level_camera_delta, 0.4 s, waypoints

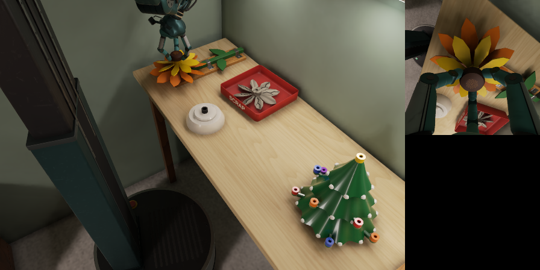R -139 692 1063, 0 100 0, 86 0 51, 42, tips 0 -29 152, 25 14 152, -26 15 152. Base. Camera 805, -4 73 68, 100 6 0

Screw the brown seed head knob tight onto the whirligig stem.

R500499500500579500485t500520492i476486487m526485487 B500500500
